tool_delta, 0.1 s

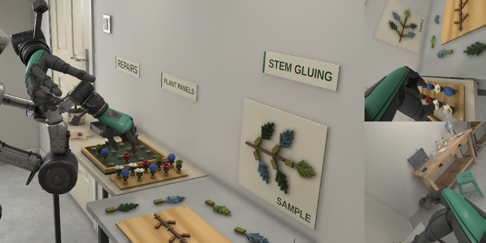R -210 190 870, 88 35 -31, -37 10 -92, 96, tips 15 -12 123, 21 106 124, 4 106 125, -13 107 122, -28 104 102. L -168 486 1329, 14 92 36, -96 4 28, 24, tips 15 -20 124, 15 -74 125, 6 -43 75, -10 -40 66, -21 -39 60. Base. Camera 1414, 1 28 96, 100 -3 0

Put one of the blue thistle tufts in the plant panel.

R500500500 L511494508500486505501t500500500i500500500m500500500r500501499l500500500 B500500500
